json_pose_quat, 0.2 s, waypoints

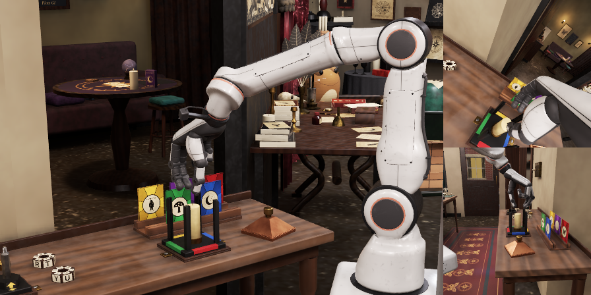R 555 -124 168, 2 4 -100, 75 -66 -1, 35, tips 21 38 177, 33 95 178, 9 94 178, -14 57 94, -30 56 85. Camera 29 1544 664, 25 -94 -22, -97 -25 -1
{"arm": {"position": [0.555, -0.124, 0.168], "rotation": [0.012, -0.911, -0.412, -0.018], "gripper": 0.035, "thumb": [0.021, 0.038, 0.177], "index": [0.033, 0.095, 0.178], "middle": [0.009, 0.094, 0.178], "ring": [-0.014, 0.057, 0.094], "little": [-0.030, 0.056, 0.085]}}

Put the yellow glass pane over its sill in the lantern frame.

{"arm": {"position": [0.592, -0.153, 0.178], "rotation": [0.008, -0.911, -0.412, -0.011], "gripper": 0.028, "thumb": [0.021, 0.040, 0.176], "index": [0.033, 0.092, 0.178], "middle": [0.009, 0.092, 0.178], "ring": [-0.014, 0.057, 0.095], "little": [-0.029, 0.056, 0.085]}}
